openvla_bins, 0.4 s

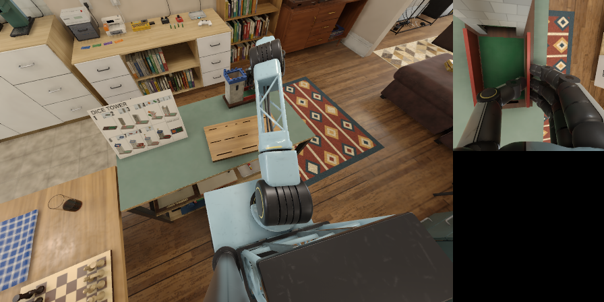R 175 -489 1184, -28 43 86, -33 -88 34, 0, tips 0 -14 175, 30 9 177, 0 9 178, -30 9 177. Camera 844, 0 -49 -87

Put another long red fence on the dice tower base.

128 128 128 128 128 128 5 128 115 132 128 134 130 128 137 132 128 134 130
